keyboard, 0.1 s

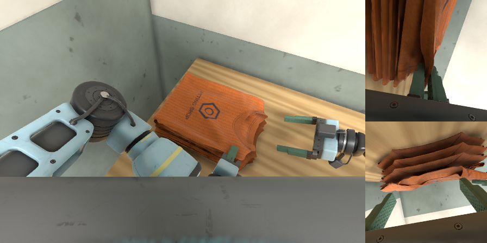R 322 468 258, -80 43 43, -48 -1 -88, 110. L 149 472 197, 49 31 81, 17 -95 26, 7. Base. Head 0 57. Camera 572, 0 84 54, 100 0 0

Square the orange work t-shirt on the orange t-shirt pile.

R> a1 s2 L> f1 s1
